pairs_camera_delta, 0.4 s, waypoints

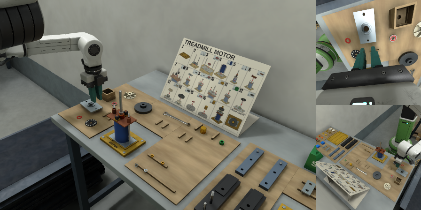R -257 -31 1141, -3 84 55, 71 -37 60, 18. Base. Camera 686, 3 -84 -55

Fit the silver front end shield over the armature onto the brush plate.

position x=-14 y=+17 z=+29 rotation rx=+0.2 ry=+1.2 rz=+0.7 grip=+54 | base forward=+0 left=+0 turn_left=+0.0
